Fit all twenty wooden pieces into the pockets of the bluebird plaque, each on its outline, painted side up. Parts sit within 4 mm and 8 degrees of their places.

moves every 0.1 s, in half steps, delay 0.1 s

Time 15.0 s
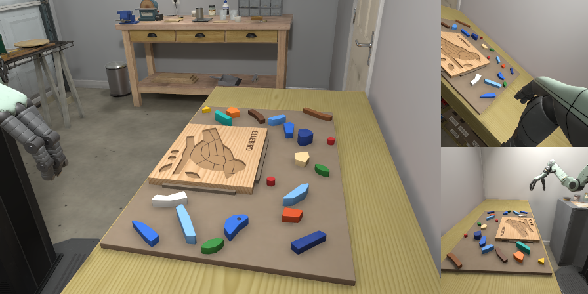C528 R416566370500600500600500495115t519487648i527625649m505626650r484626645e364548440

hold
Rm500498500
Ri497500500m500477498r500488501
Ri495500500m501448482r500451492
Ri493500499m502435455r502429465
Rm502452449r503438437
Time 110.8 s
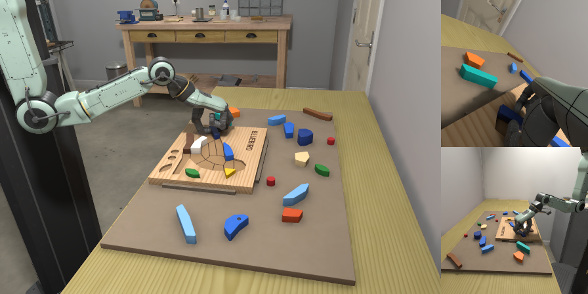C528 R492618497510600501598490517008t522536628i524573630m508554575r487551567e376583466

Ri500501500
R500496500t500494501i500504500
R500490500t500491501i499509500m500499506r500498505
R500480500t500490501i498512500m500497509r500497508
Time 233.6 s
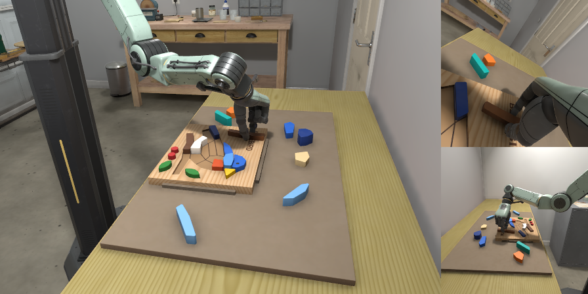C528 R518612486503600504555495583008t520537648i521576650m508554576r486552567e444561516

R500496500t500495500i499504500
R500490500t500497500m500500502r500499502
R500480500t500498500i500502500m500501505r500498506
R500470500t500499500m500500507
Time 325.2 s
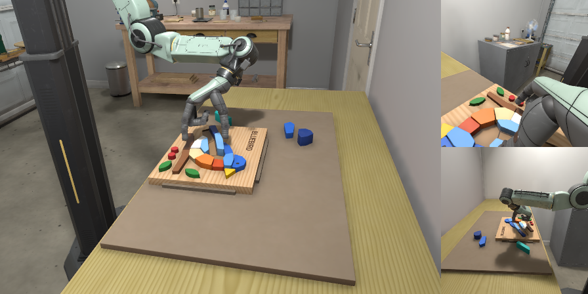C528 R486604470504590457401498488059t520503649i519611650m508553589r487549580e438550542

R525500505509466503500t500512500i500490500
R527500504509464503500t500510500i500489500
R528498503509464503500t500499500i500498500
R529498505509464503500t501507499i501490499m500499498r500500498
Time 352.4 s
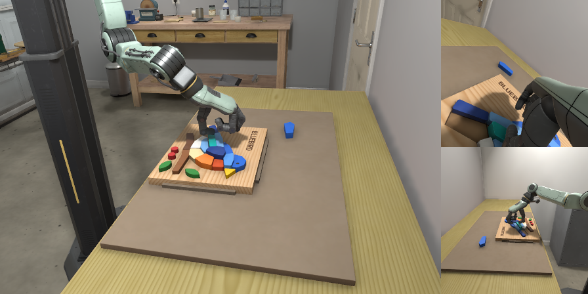C528 R501609479503599510600497503021t522528629i522584631m508552589r487549579e418554536

R590500544519508500500
R593500546519508500500
R593500546520510498500
R593500546520510496500
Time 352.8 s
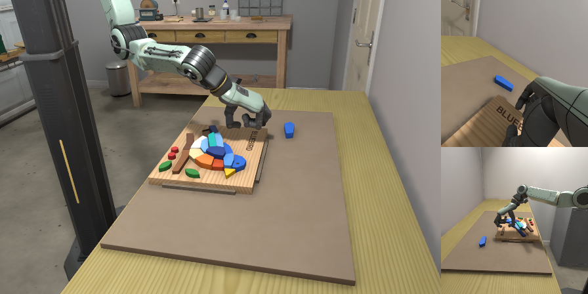C528 R522610490503597525600498496021t522528629i522584631m508552589r487549579e428551532

R592500544520510496500
R589500541518510496500
R582500539518510496500
R570502534513508496500
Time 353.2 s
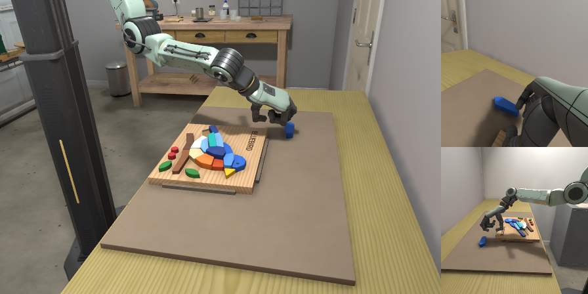C528 R541610500507592538599498488021t522528629i522584631m508552589r487549579e440545529

R555504528511506496500
R540508519508506498500
R525514511506504498500
R513516506
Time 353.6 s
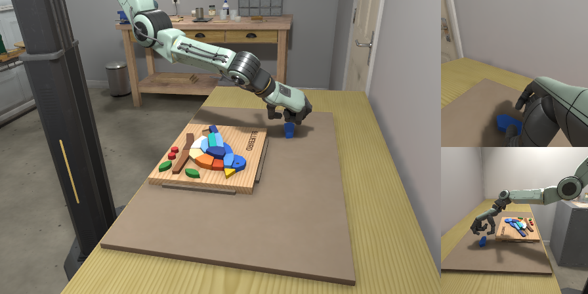C528 R551612505509589544599497485021t522528629i522584631m508552589r487549579e447541528

R508516504501502497500
R504510501
hold
hold
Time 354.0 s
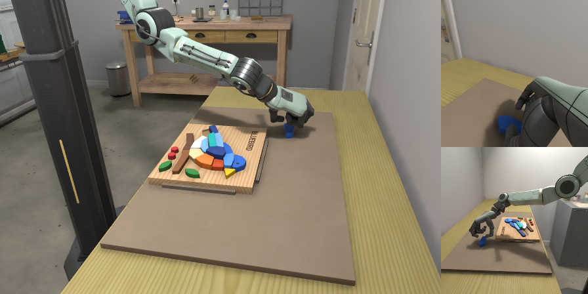C528 R552614505510589545599497484021t522528629i522584631m508552589r487549579e448540527

hold
R500508500
R500516500
R498520501
R498522501
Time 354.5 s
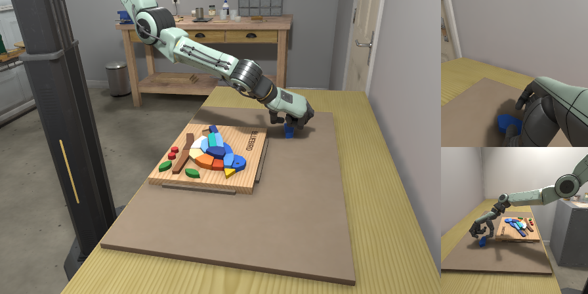C528 R552616505510589545599496484021t522528629i522584631m508552589r487549579e449539526

R500516500
R500510500
hold
hold
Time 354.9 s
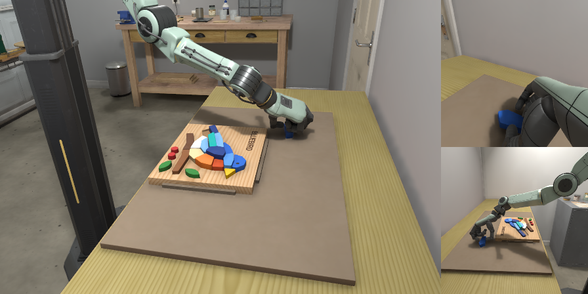C528 R552620506510589545599497484021t522528629i522584631m508552589r487549579e451538526

hold
R500500500
Rt500502500i500498500
Rt501505500i501494500
hold
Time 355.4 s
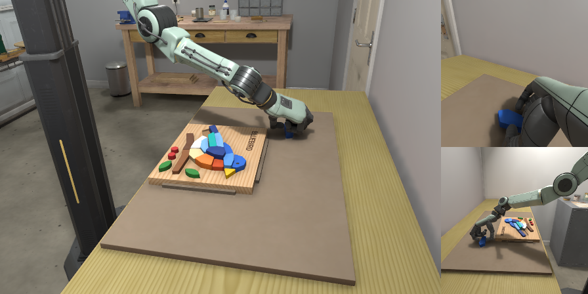C528 R552619505510589545599496484018t522530629i523582631m508552589r487549579e451538526

Rt500504500i501494500
Ri501494500
Ri500494500
Rt500498499i500499499
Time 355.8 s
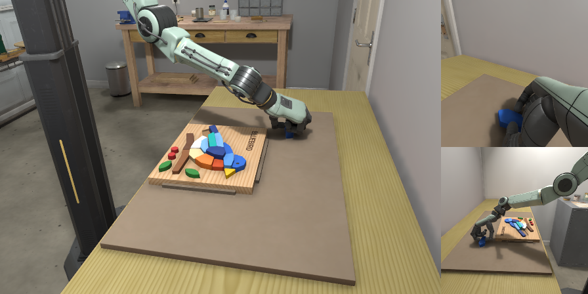C528 R552619505510589545599496484012t522533629i524576632m508552589r487549579e451538526

Rt500501498i500498498m500500499
Rt501504498i501497497m500500496r500500497
Rt501505498i501495498
Rm500500496r500500496
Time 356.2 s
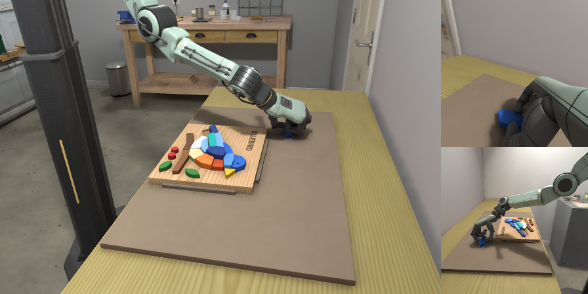C528 R552620505510589545599497484012t523533629i524576631m508552586r487549577e451538526

Rt500505498i501492498m500500496r500500497
Ri501492497m500500496r500500497
Rm500500496r500500497
Rm500500496r500501497
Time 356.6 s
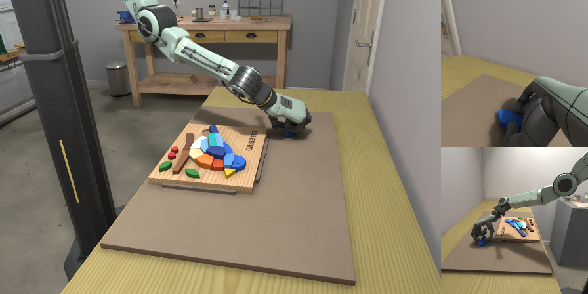C528 R552619505510589545599496484012t523533629i523576631m508552582r487549573e451538526

R500498500
R500488500m500500497r500501497
R500472500m500501497r500501497
R500448500
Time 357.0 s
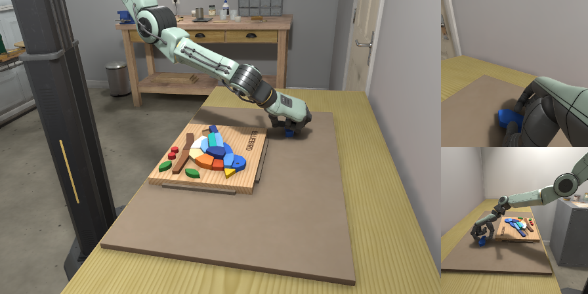C528 R552616505510589544599496484012t523533629i523576631m508553578r487550570e449539527

R500432500
R501438502m500501499r500501498
R501454502
R500476500
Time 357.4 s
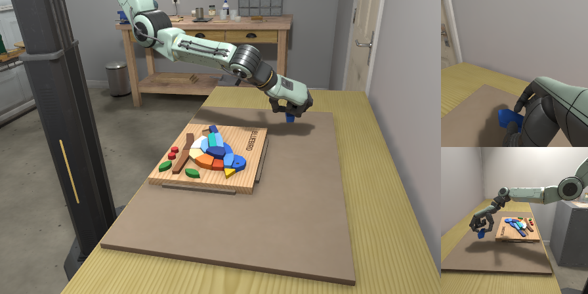C528 R552604505511589544599496484012t523533629i523576631m508554576r487551567e446542529

R500492500
hold
hold
B499500503
B496500511
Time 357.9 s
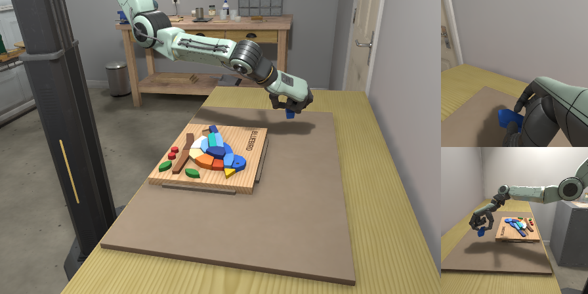C528 R552603506510589544599497484013t523533629i523576631m508554576r487551567e446542529

B492500524
R499498503 B489500536
B486499545
B483499552
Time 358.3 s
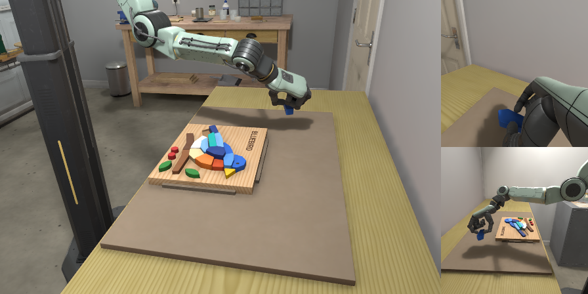C528 R552603520507589545600497492013t523533629i523576631m508554576r487551567e444542536

R501500502 B482499556
B481499558
B481499558
B482499555
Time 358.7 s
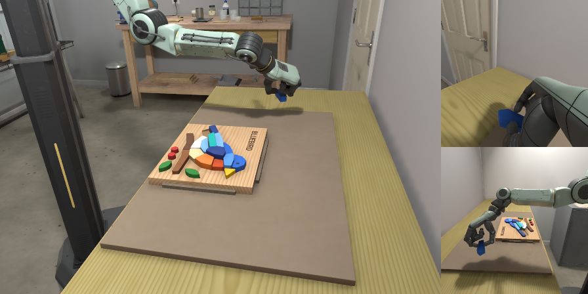C528 R548603549499589546599497510013t523533629i523576631m508554576r487551567e439542546

B484499548
R500500500 B487499540
B491500529
R501500497 B494500518
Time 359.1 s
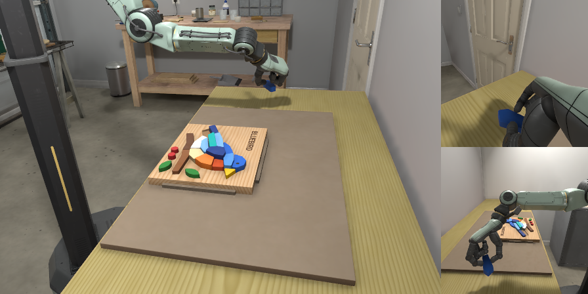C528 R541602573492589545597496524013t523533629i523576631m508554576r487551567e434542553

hold
R501500497
hold
hold
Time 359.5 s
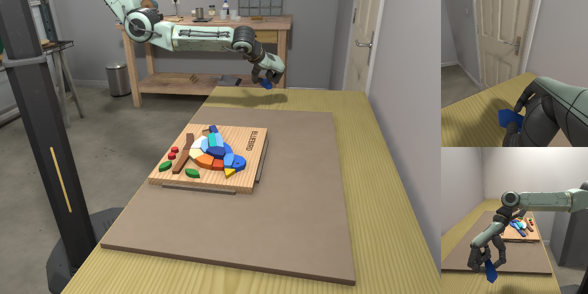C528 R540602575491589545597496526013t523533629i523576631m508554576r487551567e434542553

hold
hold
R496500495500504500500
R493500490500510500500
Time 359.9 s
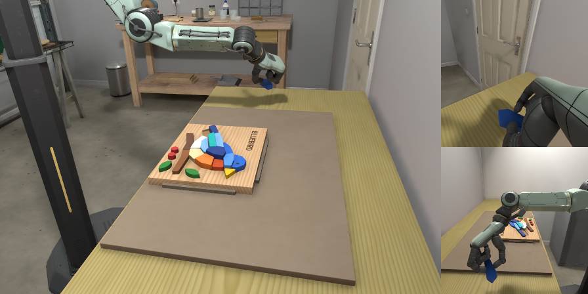C528 R540602575491589545597496525013t523533629i523576631m508554576r487551567e433543553

R487500485500518500500
R483500480500524500500
R479500473500530500500
R476500470500534500500
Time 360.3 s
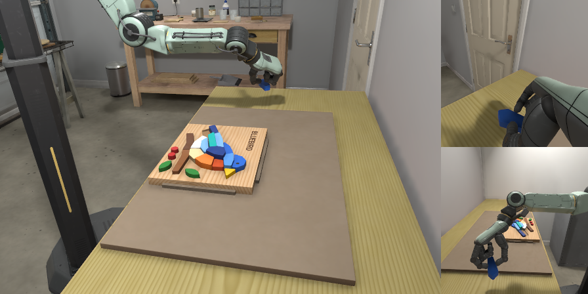C528 R538602571498589546599497510013t523533629i523576631m508554576r487551567e423548555

R473502469500536500500t499505497
R475502468500536500500
R476500470500536500500
R476500470500536500500
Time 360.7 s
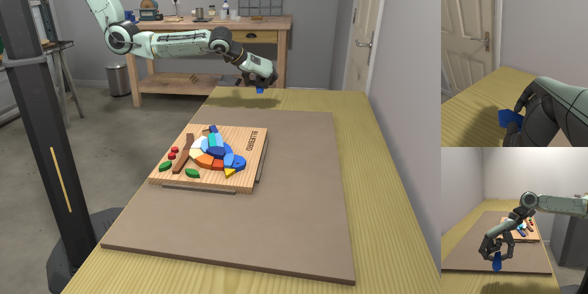C528 R533602564511589545598497482012t522533629i523576631m508554576r487551567e410554557

R476502470498536501500
R476502470498536501500
R476500470500536500500
R476502470500536500500
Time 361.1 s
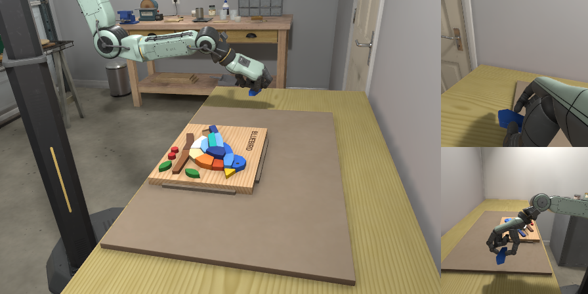C528 R528603556523589540589497455012t522533629i523576631m508554576r487551567e400557560

R476502470500536500500
R476500470500536500500
R476502472498536501500
R476502472498536501500
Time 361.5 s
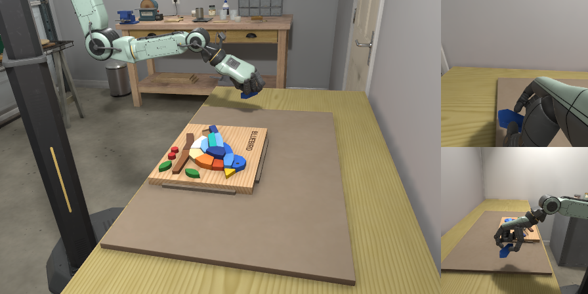C528 R523602549534589532574497432012t522533629i523576631m508554576r487551567e393558562

R478500471500536500500
R478500471501536502500
R476502470499536503500
R478502469498536501500
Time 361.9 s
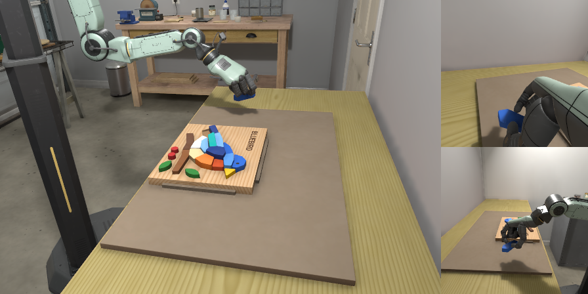C528 R518603542541589522552497415012t522533629i523576631m508554576r487551567e389559563

R478502471500536500500
R478502471501536502500
R478502471501536502500
R479502473500536500500
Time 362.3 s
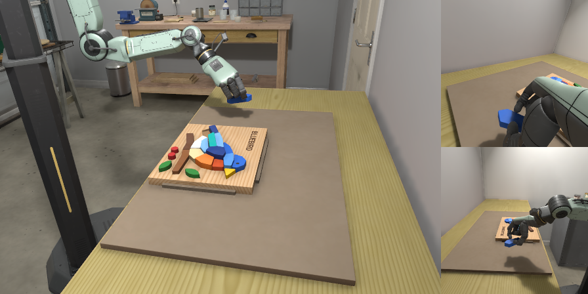C528 R513603535545589510527497404012t522534629i523576631m508554576r487551567e390559563

R478500471500536500500
R480500471499536503500
R480502471499536503500
R478502471501538502500
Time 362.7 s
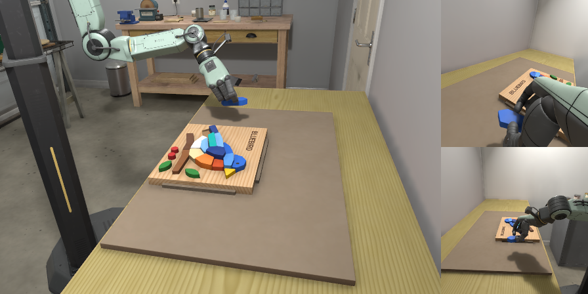C528 R508603528546589496499497400012t522534629i523576631m508554576r487551567e393558563

R480500471501538502500
R481500473500536500500
R480502471500536500500
R480500471501536502500
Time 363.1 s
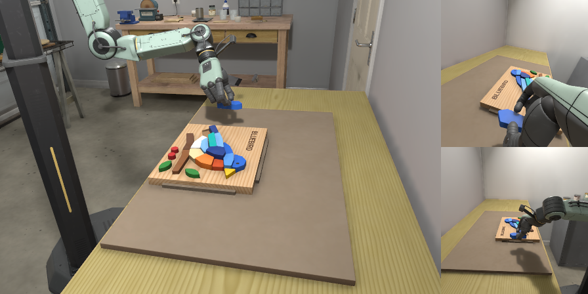C528 R503603521544589484471497404012t522534629i523576631m508554576r487551567e399557563

R480500471499536503500
R480500471499536503500
R480500471501536502500
R480500471500536500500
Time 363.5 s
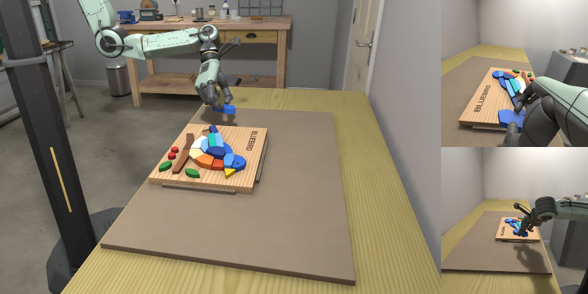C528 R498603513537589473445497416012t522534629i523576631m508554576r487551567e406555562

R482500470500536500500
R482502470501536502500
R481500468501536502500
R481500468500536500500
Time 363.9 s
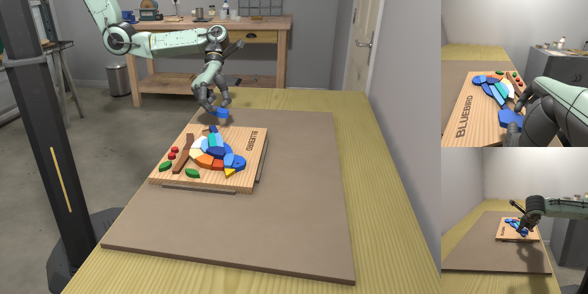C528 R494603506528589464424497435012t522534629i523576631m508554576r487551567e414553560

R479500469500536500500
R480500471501536502500
R483500472501534502500
R485500473500532500500
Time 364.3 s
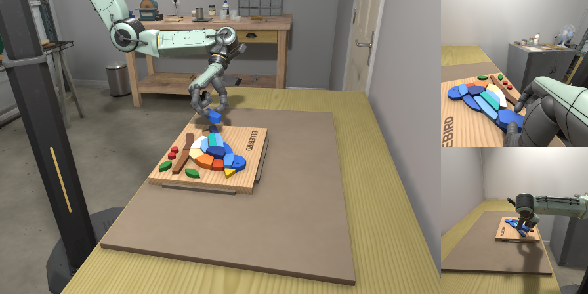C528 R489604499517589457409497458012t522534629i523576631m508554576r487551567e423549555

R486500477500526500500
R491502484500520500500
R495502491
hold
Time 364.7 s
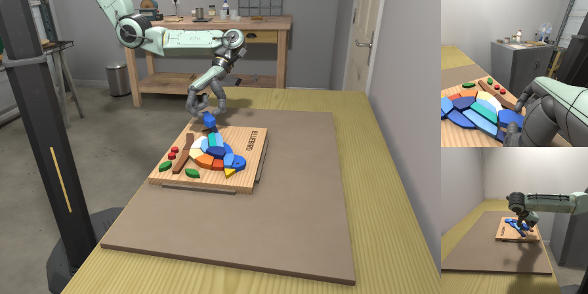C528 R486604494509589455403497475012t522534629i523576631m508554576r487551567e427546552

hold
hold
R497504497500504500500
R496508495500506500500
R499510496500504500500
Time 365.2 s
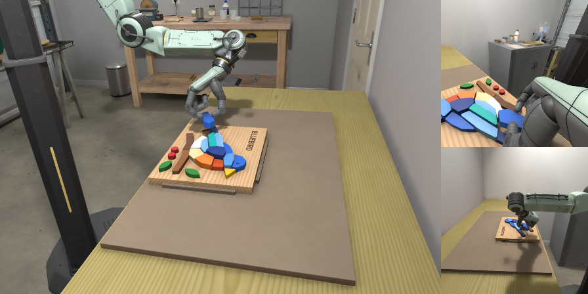C528 R485605494508589455403497477012t522534629i523576631m508554576r487551567e428546551

R499510498500502500500
hold
hold
hold
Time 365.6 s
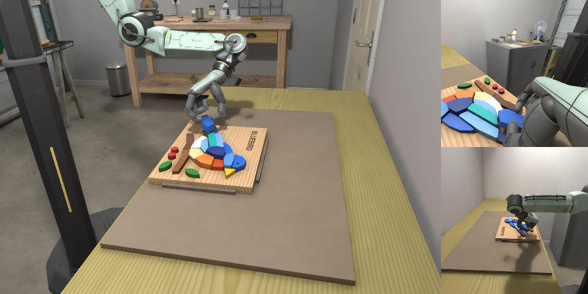C528 R485606493507589455402497478012t522534629i523576631m508554576r487551567e428545551

R499500498501502502500
R499502498501506502500
R499506498501506502500
R500510500
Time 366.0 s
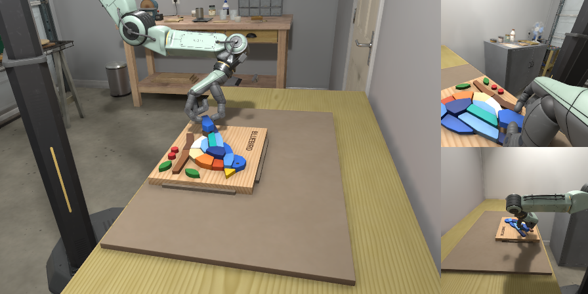C528 R485607493505589455402496482012t522534629i523576631m508554576r487551567e430544550

R500510500
R501510502
R501510502
R500510500
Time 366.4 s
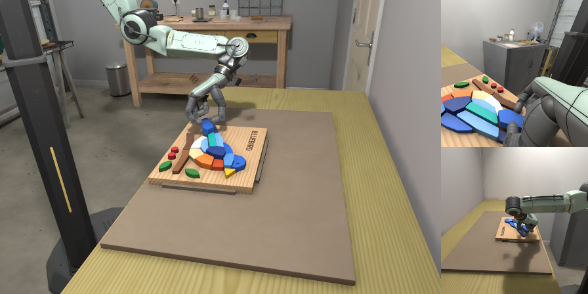C528 R485609493504589455402496482012t522534629i523576631m508554576r487551567e431543550

R500510500
R497508499
R497504499
R498504501
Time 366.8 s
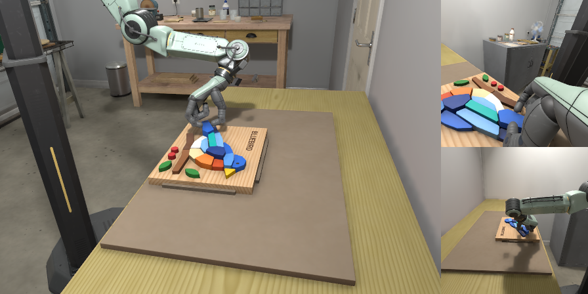C528 R485611493505589455402496482012t522534629i523576631m508554576r487551567e431543550

R500506500500502500500
R502506499
R502506499
R504506499
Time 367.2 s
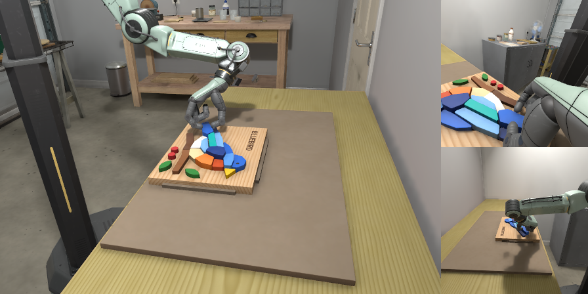C528 R485613493504589455402496483012t522534629i523576631m508554576r487551567e432543550

R502508499
R500510500
R500508500
R498504501500502500500
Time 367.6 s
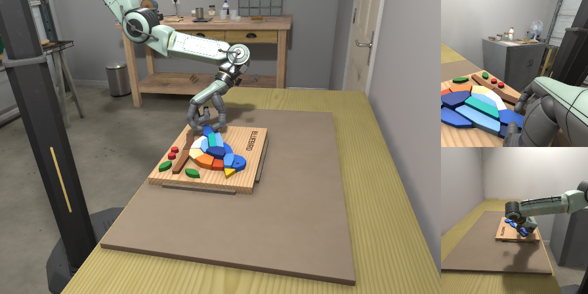C528 R485615493504589455402496483012t522534629i523576631m508554576r487551567e433542549

hold
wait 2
Rt500502499i501496498
R500502500t501500500i500499500
Rt500499500i500501500
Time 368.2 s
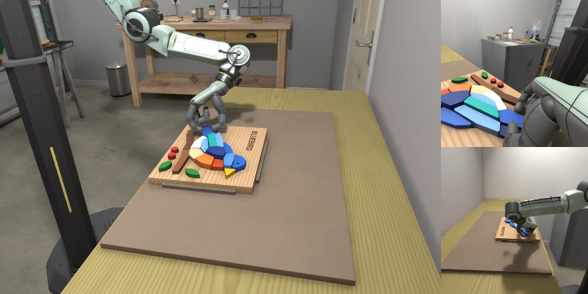C528 R485615493504589455401496483012t522533629i523576631m508554576r487551567e434542549

hold
Rt500498500i500502500
Rt500497500i500505500m500499504r500499504
Rt500499499i500502499m500498508r500499506
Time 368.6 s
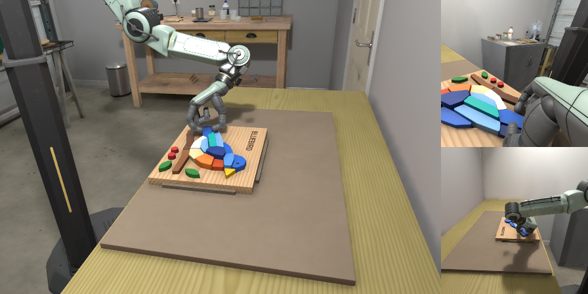C528 R485615493504589455401496483015t522532629i523578631m508554576r487551567e434542549

R499496503t500497499i499504499m500498509r500499508
R499490503t500494500i499506499m500499508r500499507
R498478501500498500500t499491502i499509500m500500506r500499506
R498466501500496500500t497490508i498510505r500499504
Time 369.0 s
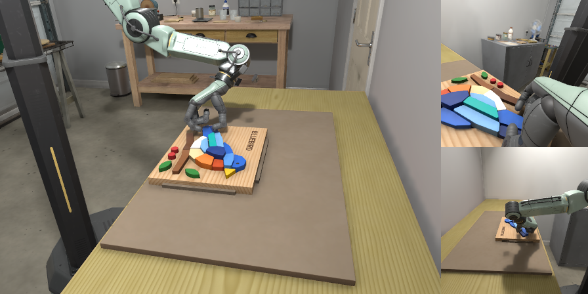C528 R485613493504589455402496483022t522527629i523584630m508552586r487550576e432543550

R495462504500488500500t496491512i498508508m500501502
R487462506498480501500t497495508r500499501
R483462507498476501500t498498503i499504505m500500501
R483462507500474500500
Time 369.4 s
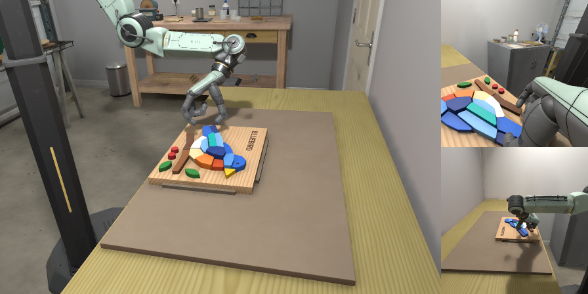C528 R484605494509589455404496472037t519517640i520594638m508553589r487548579e422549553

R485466507500474500500
R485470507498474501500t502499500
R486472509498472501500
R484472509498472501500
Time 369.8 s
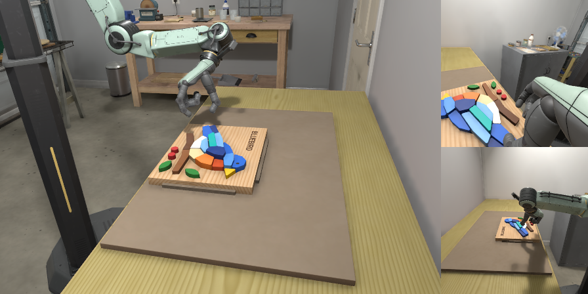C528 R481597496518589458412496453038t519517639i520596640m508552590r487548579e410554557

R483472507498474501500
R485474507498476501500
R491484505500484500500
hold
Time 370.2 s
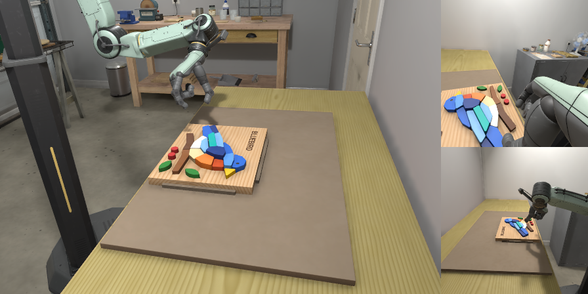C528 R478591498525589462423495437039t520516639i520596640m508552590r487548579e401557559

hold
hold
hold
hold
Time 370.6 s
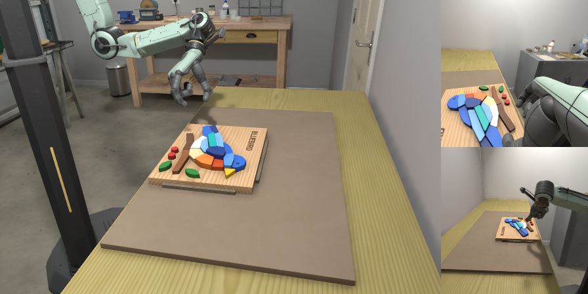C528 R478591498526589463423495436039t520516639i520596640m508552590r487548579e401557559

hold
hold
hold
hold
